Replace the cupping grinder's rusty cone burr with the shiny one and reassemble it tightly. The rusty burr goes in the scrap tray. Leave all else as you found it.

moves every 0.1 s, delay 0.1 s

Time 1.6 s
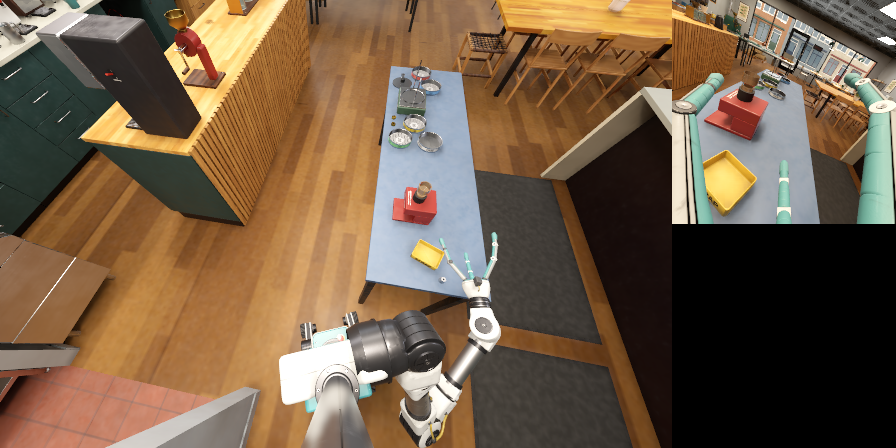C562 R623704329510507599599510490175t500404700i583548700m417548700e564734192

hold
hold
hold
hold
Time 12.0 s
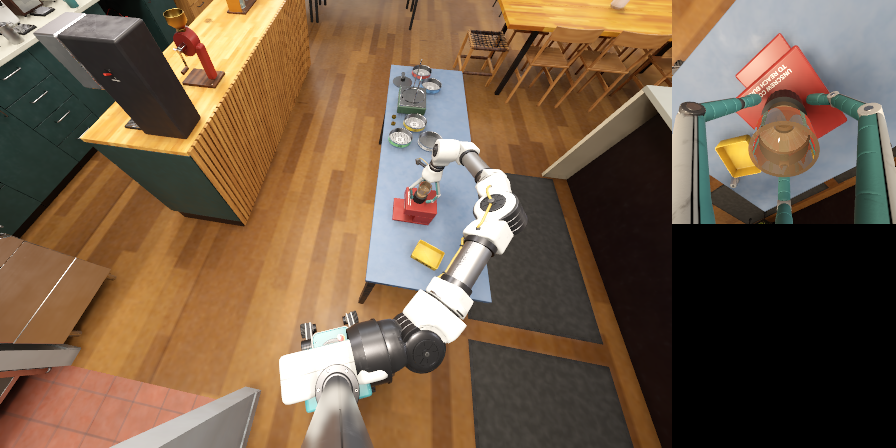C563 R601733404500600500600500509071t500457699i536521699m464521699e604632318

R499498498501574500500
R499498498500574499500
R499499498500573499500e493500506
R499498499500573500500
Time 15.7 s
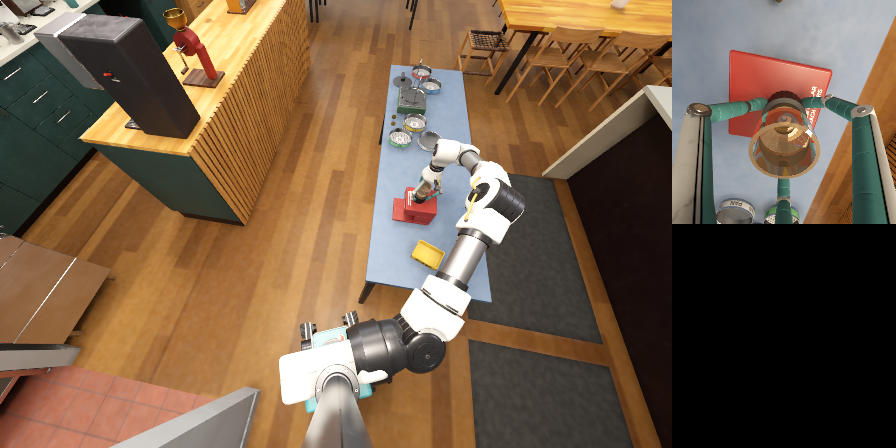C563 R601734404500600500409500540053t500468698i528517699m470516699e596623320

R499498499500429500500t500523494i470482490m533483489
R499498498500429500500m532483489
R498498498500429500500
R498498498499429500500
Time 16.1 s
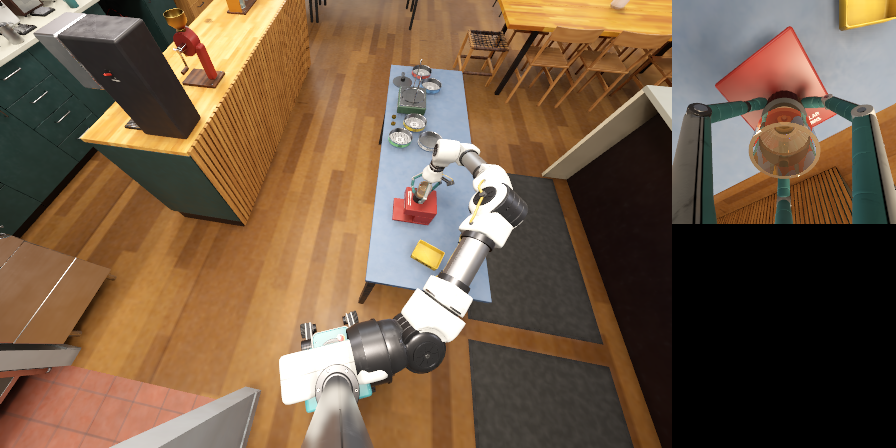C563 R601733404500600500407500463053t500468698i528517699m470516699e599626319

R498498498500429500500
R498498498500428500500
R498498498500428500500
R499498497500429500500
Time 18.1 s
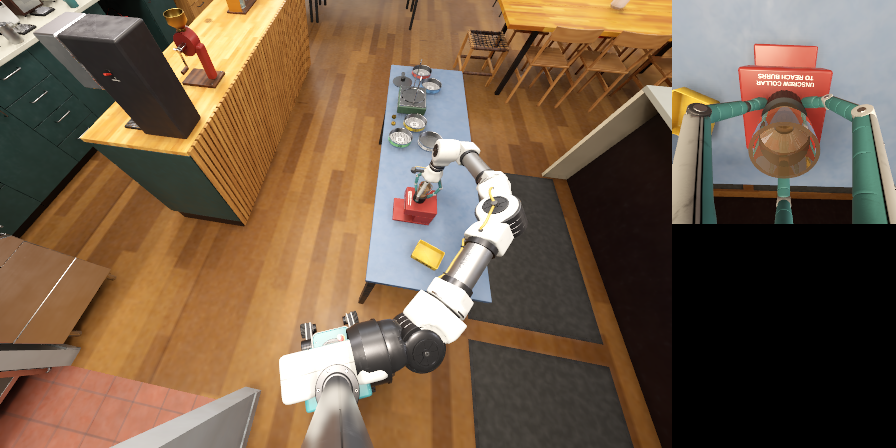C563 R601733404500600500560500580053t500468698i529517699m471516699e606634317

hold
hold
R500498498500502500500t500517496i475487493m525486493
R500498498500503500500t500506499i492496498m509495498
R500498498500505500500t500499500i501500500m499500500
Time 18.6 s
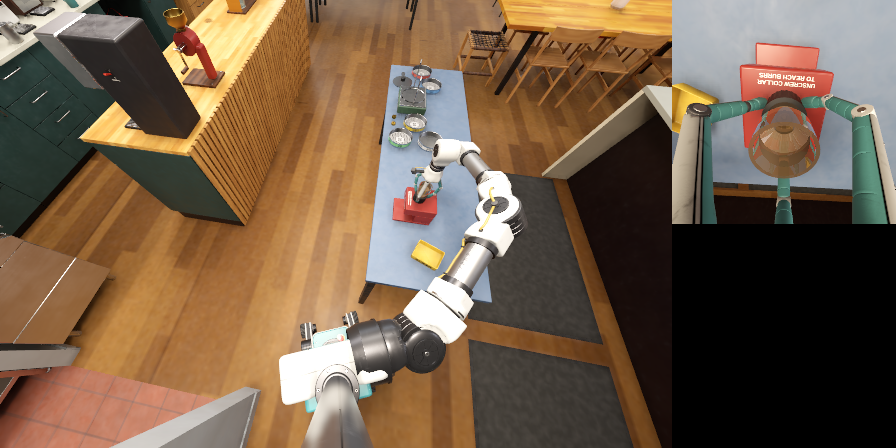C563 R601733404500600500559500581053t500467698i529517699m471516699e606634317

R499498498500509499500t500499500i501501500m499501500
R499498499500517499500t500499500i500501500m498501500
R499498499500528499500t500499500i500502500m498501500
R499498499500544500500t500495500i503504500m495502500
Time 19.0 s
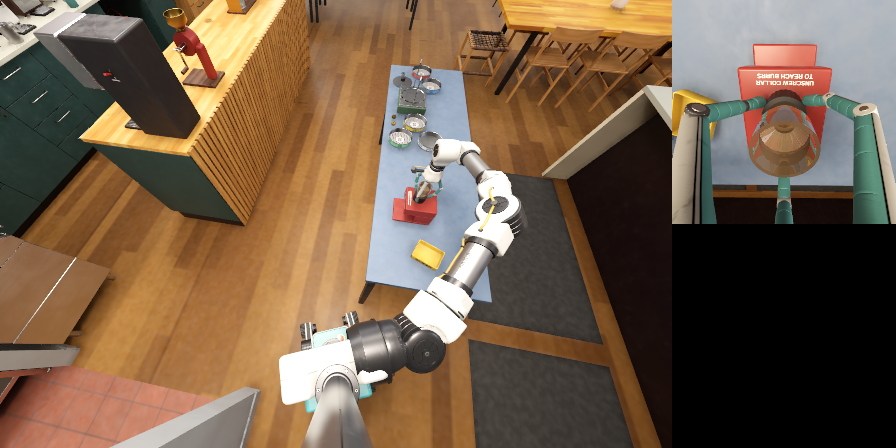C563 R601733404500600500566500575058t500465699i532517699m470518699e606634317

R499498498501558500500t500492500i505504500m495503500
R499498498501567500500i504502500
R498498498501571500500t500498501
R499498498500572500500t500500501
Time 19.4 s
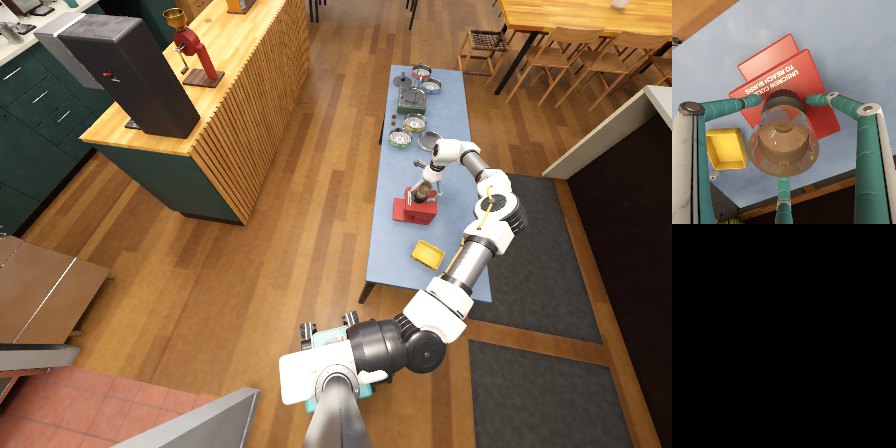C563 R601733404500600500596500528071t500457699i536521699m465520699e605632317

R499498498500572500500
R499499498500572500500m499500500
R499498498500572499500
R498498498500572499500
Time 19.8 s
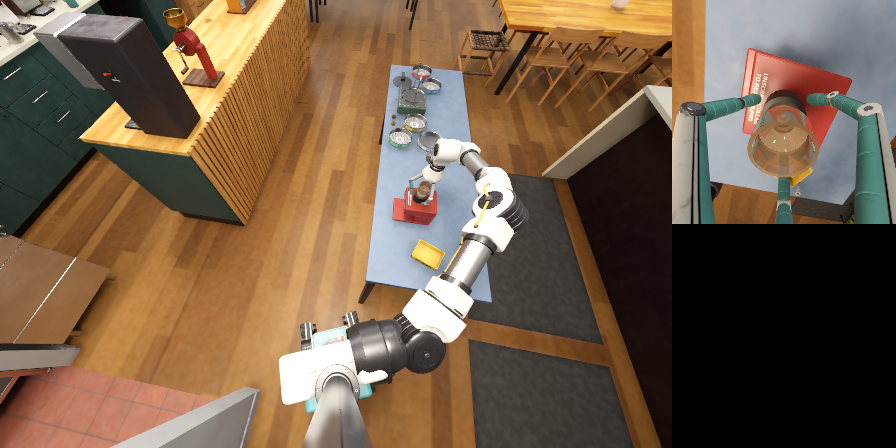C563 R601733404500600500586500449071t500457700i536521699m464521699e602629318

R498498498500572499500
R498498498501572500500e495499504
R499498498501572500500
R500498499501572500500
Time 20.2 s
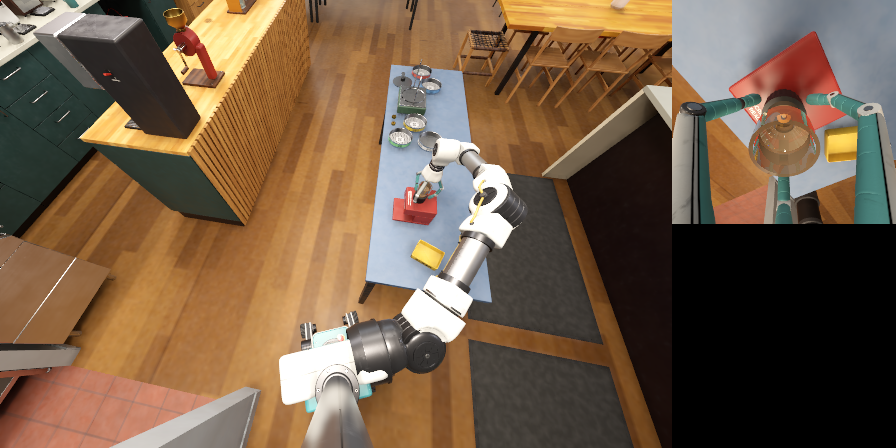C563 R601733404500600500522500403071t500457700i536521699m464521699e600626319

R499498499500572499500
R499498498500572499500
R499498498500572499500
R499498498500572500500
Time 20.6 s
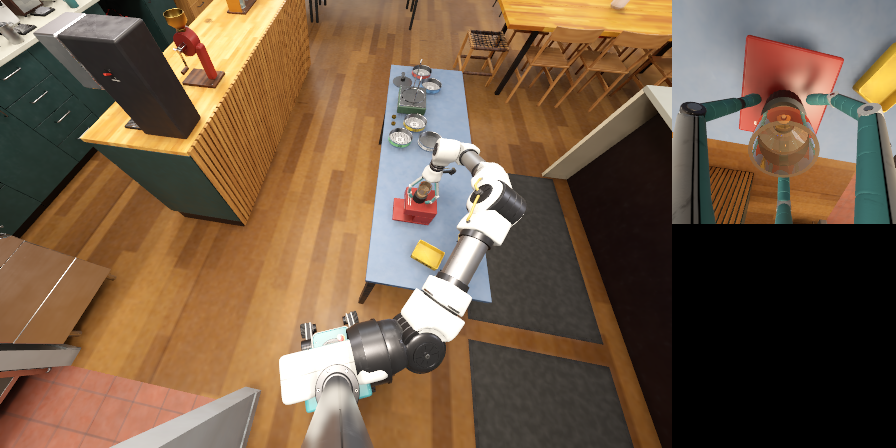C563 R601733404500600500444500417071t500457700i536521699m464521699e597624320

R499498498500572500500e494502505
R499499499501572500500
R499499498501572499500e500505503
R500499498500572499500e501507502
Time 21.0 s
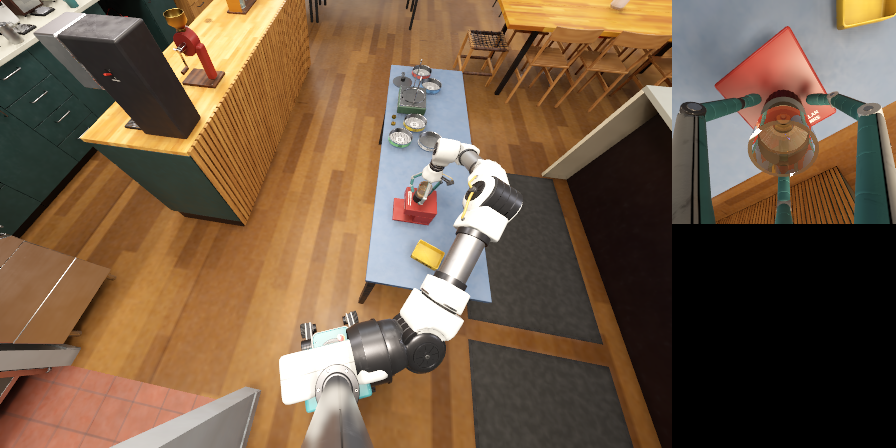C563 R601733404500600500401500483071t500457700i536521699m464521699e594621321

R499498498500572500500
R499498498500572500500e502508502
R499498498500572500500
R499498498500572500500
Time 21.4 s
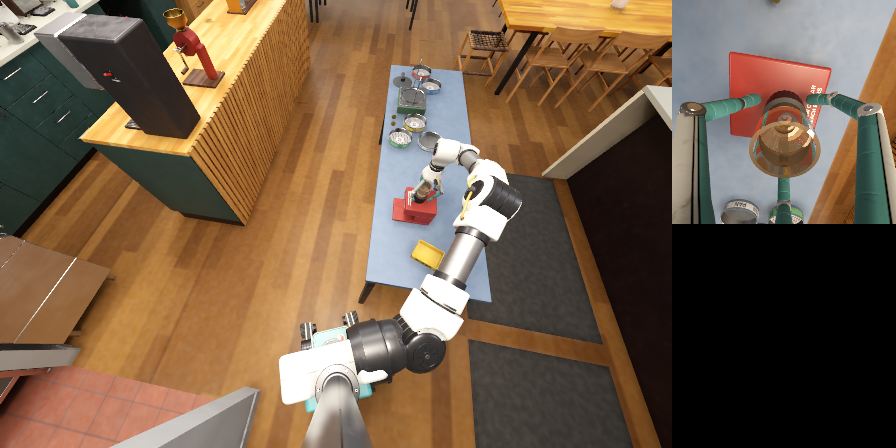C563 R601733404500600500420500560071t500457700i536521699m464521699e593621321

R499498499501570500500
R499498498501558499500
R499498498500543499500
R499498498500525500500
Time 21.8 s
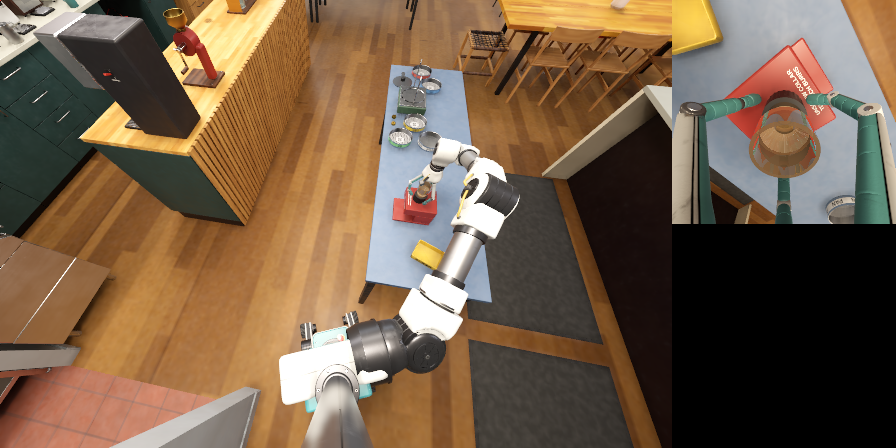C563 R601733404500600500486500599071t500457700i536521699m464521699e590619322

hold
hold
hold
hold
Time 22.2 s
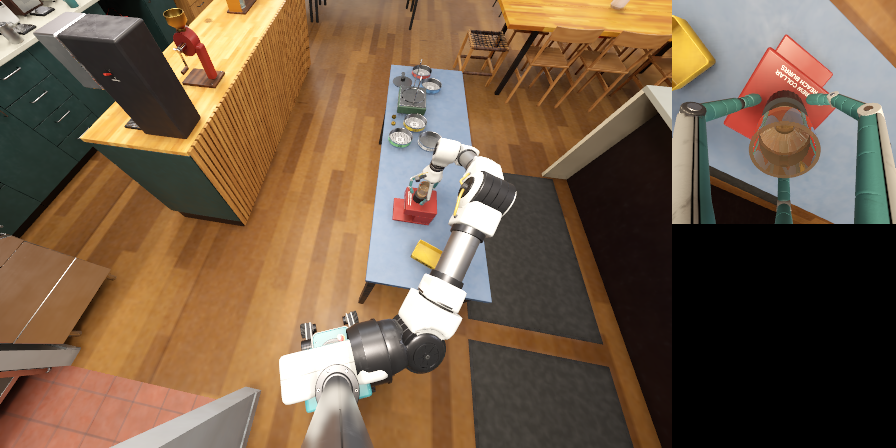C563 R601733404500600500508500600071t500457700i536521699m464521699e589619323

R500498499t500506500i496497501m505498501
R500498499500499500500t500511500i491495501m509495501
Rt500507499i491495499m509495499
R499498499500498499500t500501500i499499500m501499500
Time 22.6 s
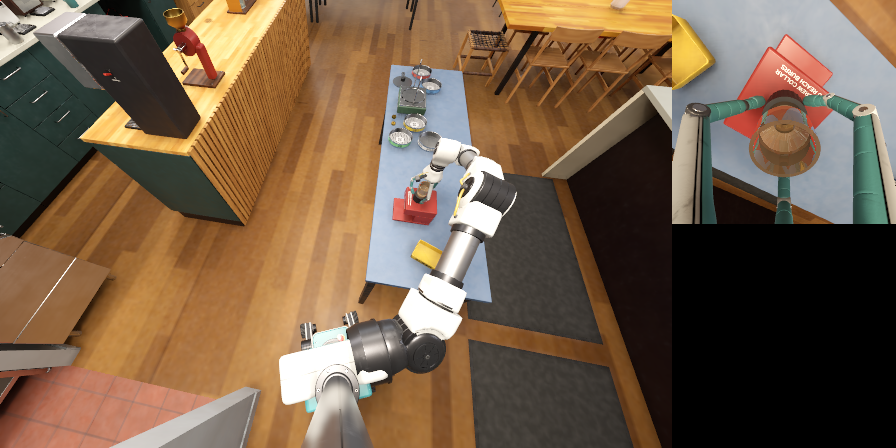C563 R601733404500600500507500600058t500465700i531518700m470518700e589619323

R499498498500497499500t500507499i491495498m508495498
R499498498500494500500t500518496i478487494m521488494
R499498498500486500500t500528492i465480488m535481488
R499498499500476500500t500529491i463478486m537479486
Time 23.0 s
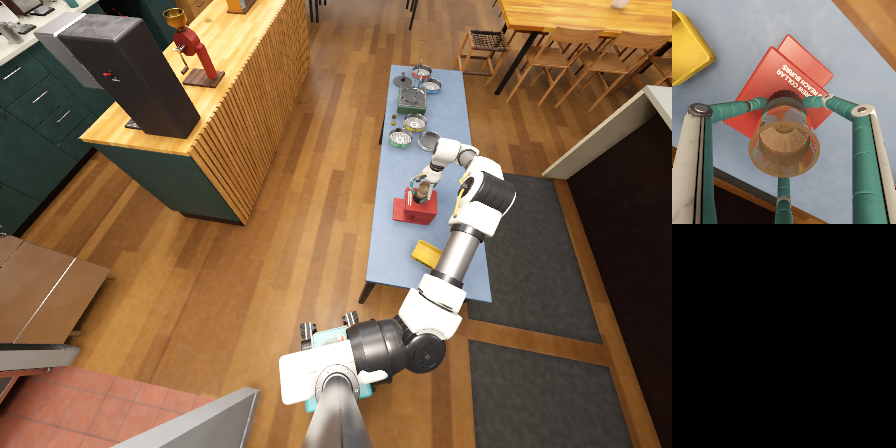C563 R601733404500600500503500600054t500468699i529518699m471516699e589619323

R499498499501459500500t500526493i466479488m535480488
R499498499500445500500t500524494i468481489m532482489e517515496
R499497499500434501500t500523494i470482490m531483490
R499498499500430500500t500522494i471482490m530484490
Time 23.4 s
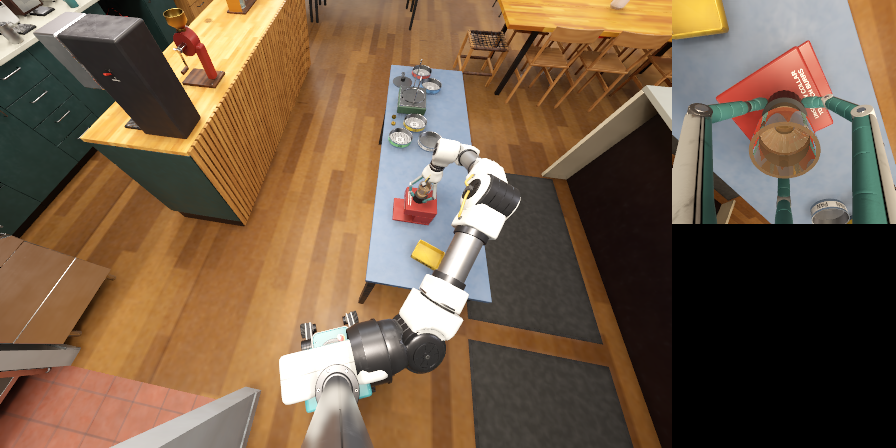C563 R601733404500600500458500591053t500468699i529517699m471516699e592620322

R499498499500428500500t500521495i472483491m529484491
R499497499500428500500m529484491
R499498499500428500500
R499498498499428500500
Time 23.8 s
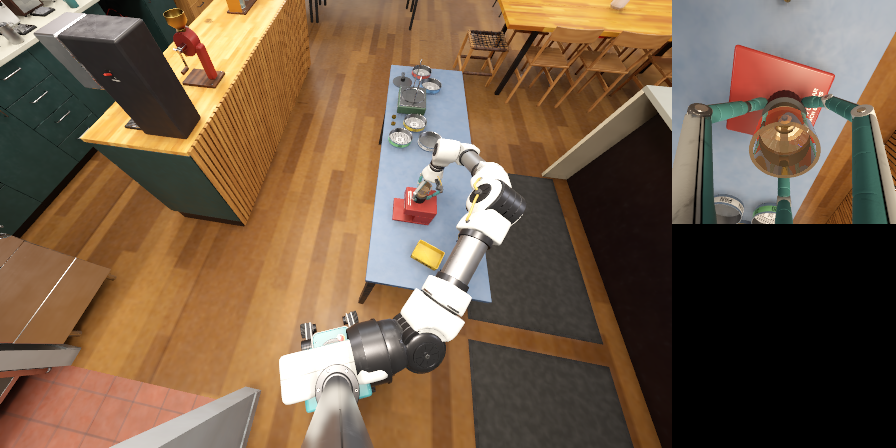C563 R601733404500600500405500532053t500468699i529517699m471517699e597623320

R498497498500427500500
R498498498500427500500
R498498498500427500500t500520495m528485491
R499498498500428500500
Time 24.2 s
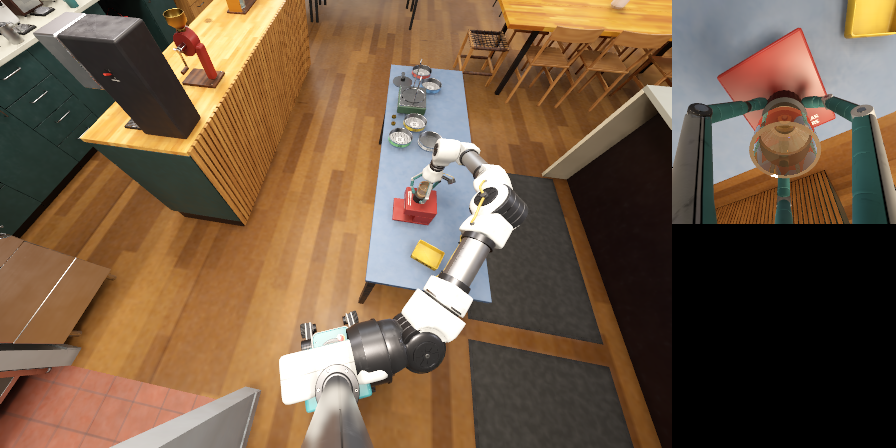C563 R601733404500600500412500452053t500468699i529517699m471516699e600626319

R499497498500428500500m529485491
R499497498499428500500
R499497497500428500500
R499498497500428500500
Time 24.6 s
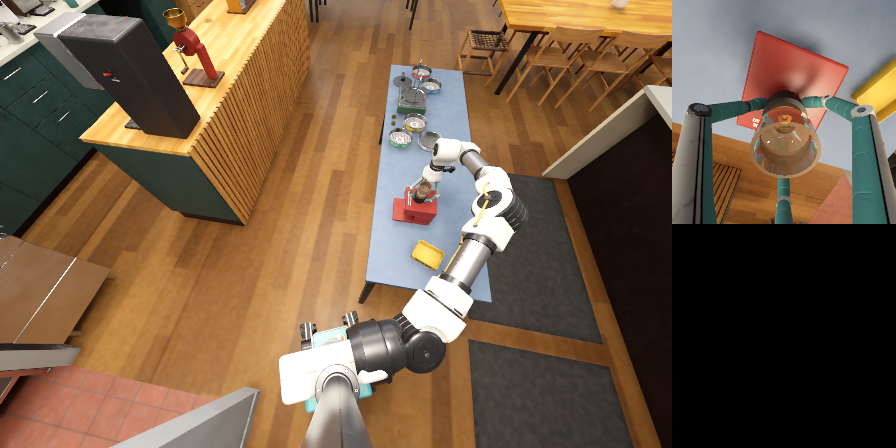C563 R601733404500600500474500403053t500468699i529517699m471517699e602629318

R499498497500427500500
R499498497500427500500e507516500
R500497498500427500500t500521495m530485491
R500497498500428500500
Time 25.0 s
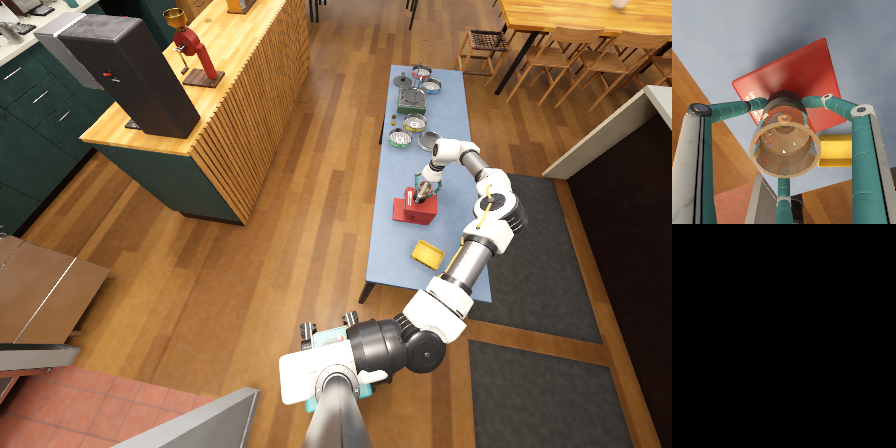C563 R601733404500600500553500415054t500468699i529517699m471516699e604631317

R500498498500428500500
R500498498500428500500
R500498498500428500500e499505502
R500498498500428500500
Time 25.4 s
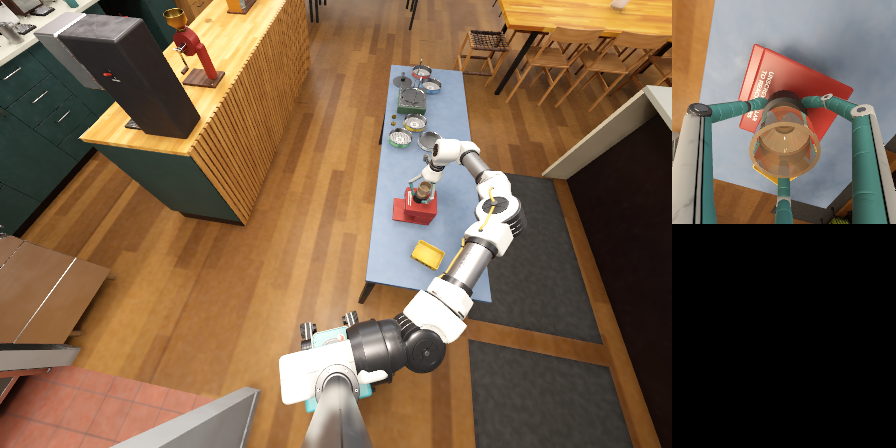C563 R601733404500600500598500480053t500468699i529517699m471516699e606634317

R500497498500427500500
R500497499500430500500e497503503
R500498499500442500500
R500498499500457500500
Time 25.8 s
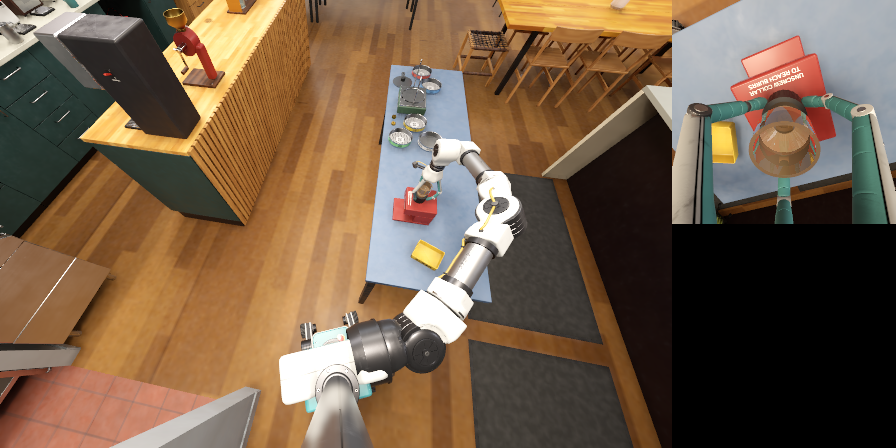C563 R601733404500600500582500557053t500467699i530517699m471516699e606634317

R500498499500475500500
Ri471485491m529486491
hold
hold
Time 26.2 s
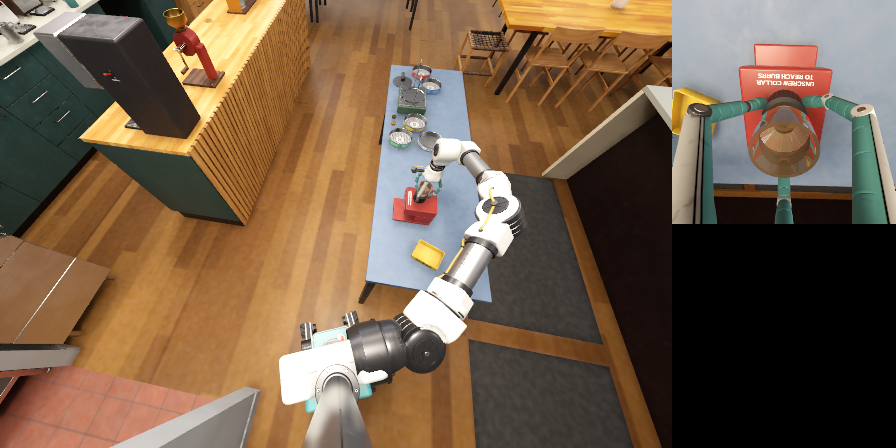C563 R601733404500600500562500579053t500468699i529517699m471517699e606634317

hold
Rt500516497i478488494m522489494
R500498499501503500500t500505499i492496498m508496498
R499498499501505500500t500499500i501500500m499500500
R499498499500509499500t500499500i501501500m499501500
R499498499500517499500t500499500i501502500m498501500
